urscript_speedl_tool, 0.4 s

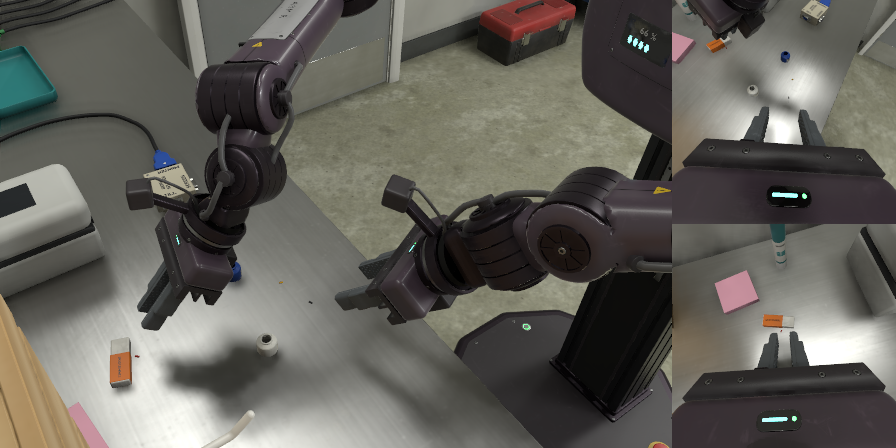R -212 589 453, -57 78 -25, -38 1 92, 16. L 26 553 463, -60 71 37, 53 0 85, 42. Camera 653, 0 70 71, 100 0 0

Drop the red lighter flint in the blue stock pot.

speedl(in_tool([-0.013, -0.028, 0.072, -0.33, -0.04, 0.38]), a=5) # right
rq_move(218) # right
speedl(in_tool([-0.001, 0.000, -0.001, 0.00, 0.00, 0.00]), a=5) # left
rq_move(157) # left
